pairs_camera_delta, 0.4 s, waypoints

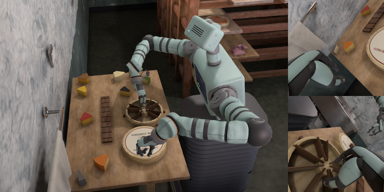R -13 41 1569, -2 83 55, 30 53 -79, 30, tips 13 10 105, 13 70 105, 5 37 60. L 5 233 1156, 2 78 62, 100 0 -4, 6, tips 13 -26 105, 13 -53 105, 5 -37 62. Base. Camera 1098, -2 -78 -62

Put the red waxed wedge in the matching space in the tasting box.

R: position x=-138 y=+25 z=-26 rotation rx=+1.8 ry=+14.5 rz=+20.4 grip=+22 thumb thumb_x=+0 thumb_y=-16 thumb_z=+0 index index_x=+0 index_y=+15 index_z=+0 middle middle_x=+0 middle_y=+0 middle_z=+2 | L: position x=+0 y=+0 z=+0 grip=-1 thumb thumb_x=+0 thumb_y=+1 thumb_z=+0 index index_x=+0 index_y=+0 index_z=+0 middle middle_x=+0 middle_y=+0 middle_z=+0 | base forward=+0 left=+0 turn_left=+0.0
